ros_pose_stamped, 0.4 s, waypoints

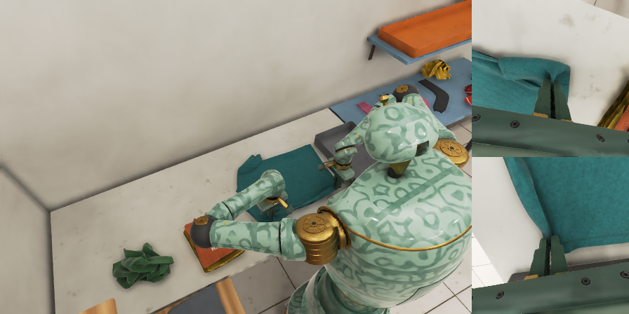R 329 -146 831, -7 1 -100, 99 -10 -7, 5. L 345 185 864, 1 -1 -100, 3 100 -1, 3. Base. Camera -152 554 1914, 59 -29 -75, -50 -86 -6
right_pose: {position: {x: 0.3287, y: -0.1460, z: 0.8313}, orientation: {x: -0.741, y: -0.670, z: 0.024, w: 0.027}}
right_gripper: {position: 0.0047}
left_pose: {position: {x: 0.3452, y: 0.1849, z: 0.8645}, orientation: {x: 0.014, y: 1.000, z: -0.004, w: 0.005}}
left_gripper: {position: 0.0028}
base: {forward: 0.0000, left: 0.0000, turn_left: 0.000}

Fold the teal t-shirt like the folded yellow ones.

right_pose: {position: {x: 0.3384, y: -0.1466, z: 0.8399}, orientation: {x: -0.740, y: -0.669, z: 0.041, w: 0.046}}
right_gripper: {position: 0.0062}
left_pose: {position: {x: 0.3648, y: 0.1768, z: 0.8888}, orientation: {x: 0.066, y: 0.998, z: -0.004, w: 0.005}}
left_gripper: {position: 0.0044}
base: {forward: 0.0000, left: -0.0001, turn_left: 0.001}
